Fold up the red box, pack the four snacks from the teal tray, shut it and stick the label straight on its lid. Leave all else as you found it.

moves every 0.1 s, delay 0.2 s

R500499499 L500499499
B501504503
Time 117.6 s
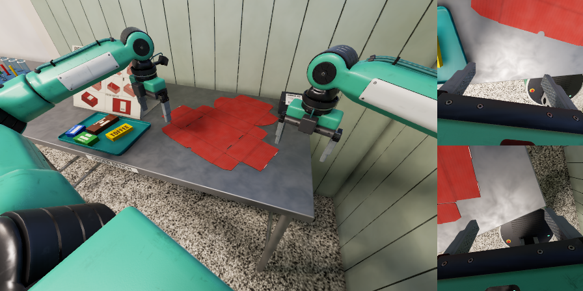C542 R554589343500600500581500441110e615547275 L446589388501600500581500442110e373560335 E535542

B505513509
B510525518
L498501501 B515537527
B518548534
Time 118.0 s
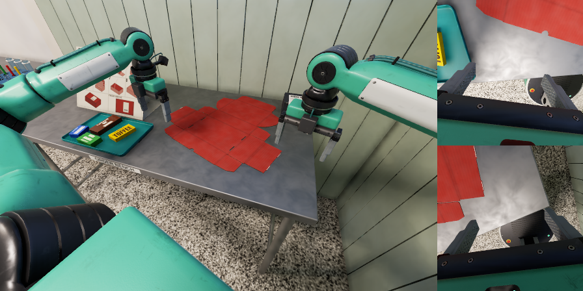C541 R554589344499600500581501441110e614548276 L445588389500600501581500442110e372560337 E535542

B521555539
B522559542
B522559543
B521557541
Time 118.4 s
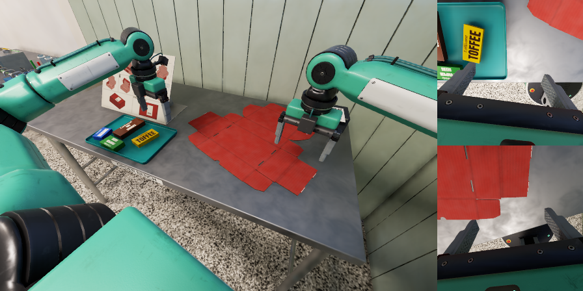C542 R554590343500600500581500441110e615547275 L445589388501600500581500442110e373560335 E535542

B519552537
B516544531
B512533524
B508520516
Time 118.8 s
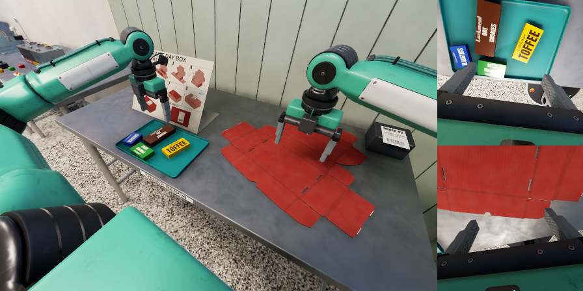C542 R554590343500600500581500441110e616547274 L446589388501600500581499442110e374559334 E535542

B504508507
hold
hold
hold
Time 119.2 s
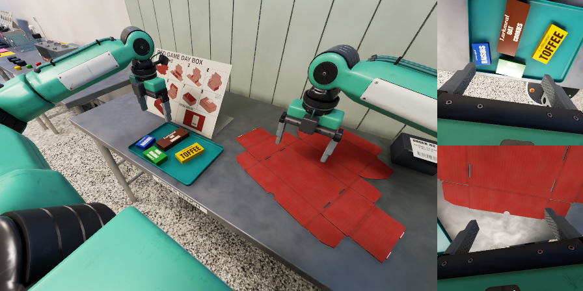C542 R554589343500600500581500441110e616547274 L446588388501600500581500442110e373559335 E535542

hold
hold
hold
hold
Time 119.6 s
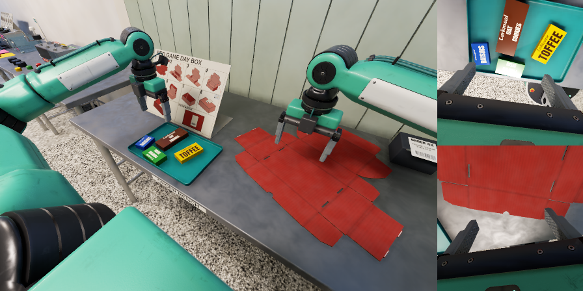C542 R554589343500600500581500441110e615547275 L446589388501600500581499442110e373560335 E535542

hold
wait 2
E490501
E466503
E436506
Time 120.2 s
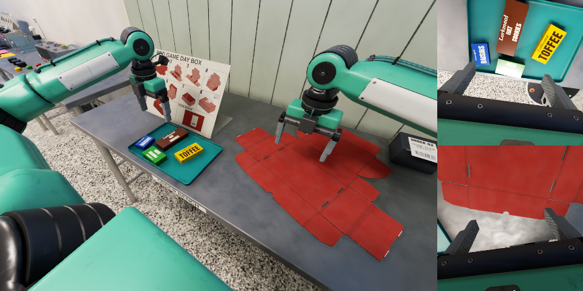C542 R554589343500600500581500442110e615547275 L446589388501600500581500442110e373560335 E535542

E417508
E419508
E443506
hold
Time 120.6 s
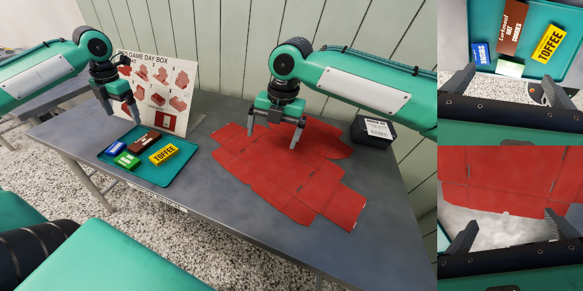C543 R525589354500600500593500464110e601547303 L408588370501600500593500464110e351559301 E521543

hold
hold
hold
hold
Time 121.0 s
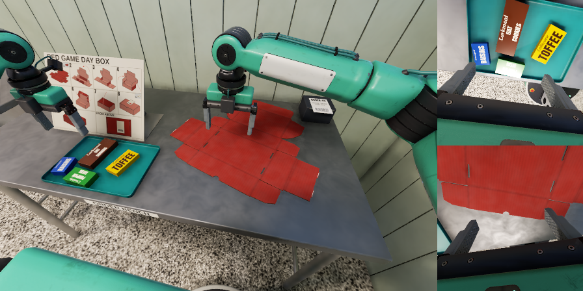C544 R506589356500600500597500478110e589547317 L389588356501600500598500478110e343559279 E512544

hold
R504502500500501500496 L512502503500501500496
R508505501501502501488 L526506508500502499487
R514510503501503502500 L542511514499504498500
R518513504501504502488 L552513518499505498491
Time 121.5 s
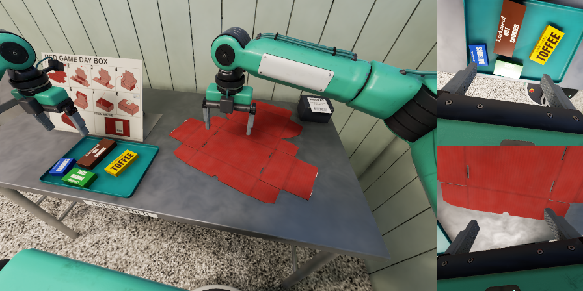C544 R507590357499600500597501477098e591548318 L394589357501600500597499477097e344556281 E512544

R522516505501506503500 L558515520499505498500
R524519505501507503488 L559515520500505497490e525473542
R525520506501507503500 L559515520500505497500e529475543
R525520506502506503488 L558515520499505497491
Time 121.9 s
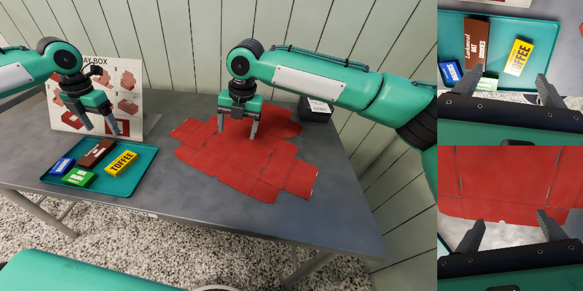C544 R516597359496600502595505469074e599553315 L417596365504600498595496470078e352546297 E512544

R526520506502507503500 L559516520499506497500
R526520506501507504489 L559515520500506497491
R526520506501507504500 L559515520500505497500e542494543
R526520506502507503488 L559515520500505497491e545495541
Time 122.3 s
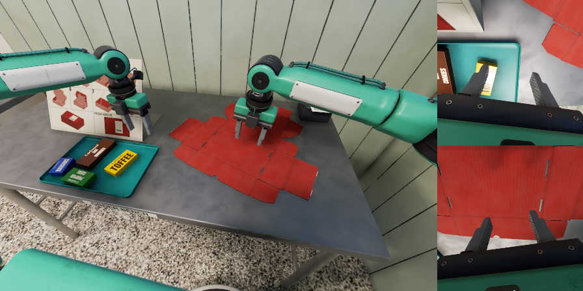C544 R526606362491600504591510460051e609559310 L441603374507600496592492463060e367540315 E512544

R525520507502507503500 L559515521500505497500e547499539
R524520506502506503492 L559515521500505497491e549504537
R521520505501505502500 L559515521499506497500e551507534
R517520503501504502500 L559515521499506497491e553510531
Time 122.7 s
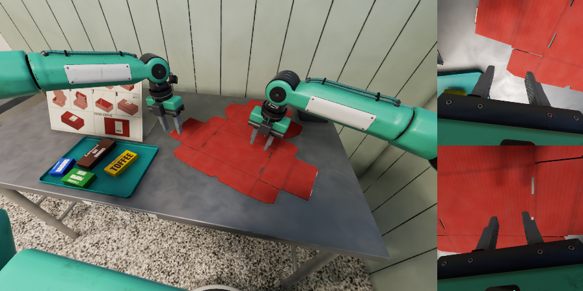C544 R536615365487599508586515451031e617565305 L465610383510599494589488456042e386539331 E512544

R511517502501503501500 L559515521500505497500e555512528
R506515501501502501500 L556516520500505497497e554515524
R502513500 L542520515500504498500
R501512499 L526523509500502498500
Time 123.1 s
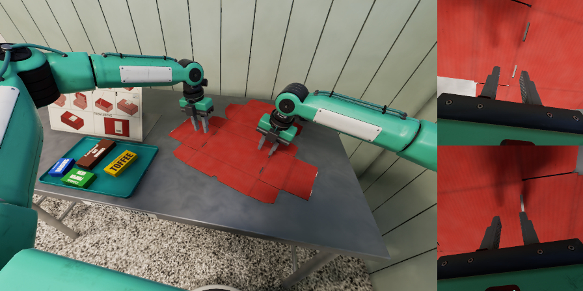C544 R541623366485598509583517448031e620569302 L489617391513599491585484449030e408543343 E512544

R500509499 L511522504501501499500
R499508498 L503519501
R499505499 L500511500
hold
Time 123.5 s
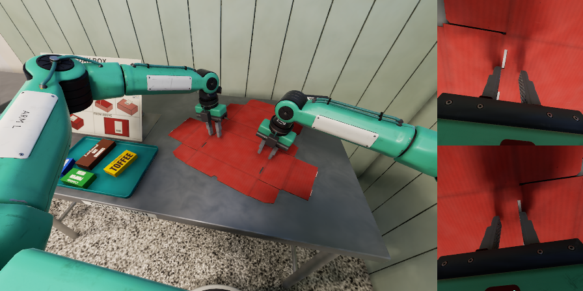C544 R541626367485598510583518447031e621572302 L497626394514599491583483447030e415549346 E512544

R499505499499500500500
hold
hold
L500505499
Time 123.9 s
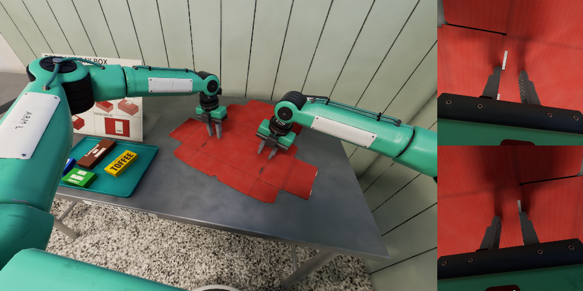C544 R542627367486599510583517447031e620572303 L497626395514599491583484447030e415550347 E512544

L500504498
R501504496500498501500 L500504493499498499500
R503504492500496501500e505501496 L500504485499496499500
R506504487500494501500e509500493 L500504476499494499500
R508504484500492500500 L500504469499492499500e488495496
R508505482499490500500 L500504465498490500500e487494495
